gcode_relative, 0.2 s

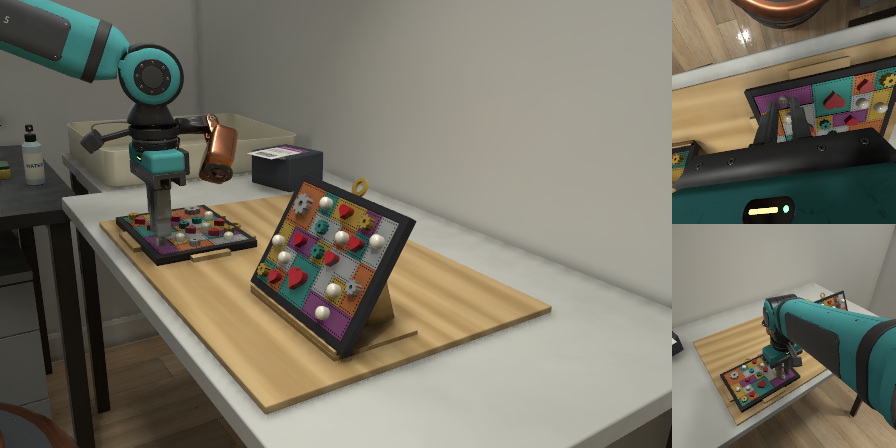R 407 -169 51, 0 0 -100, 20 98 0, 18. Camera -31 -959 354, 68 66 -32, 70 -71 3

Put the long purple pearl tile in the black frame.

G91 G1 X-0.1 Y0.1 Z0.8
